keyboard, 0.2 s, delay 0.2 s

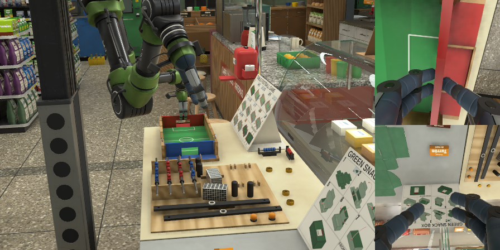R 21 279 1065, 34 94 5, -15 0 99, 36, tips 0 -27 145, 12 26 147, -12 26 147. L -49 687 2281, 1 100 -5, -9 6 99, 5, tips 0 12 145, 12 -10 146, -12 -10 146. Base. Camera 1559, -1 31 95, 100 4 0

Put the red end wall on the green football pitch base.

R> x1 L> z12 thumb 0 4 0 index 0 -5 0 middle 0 -5 0
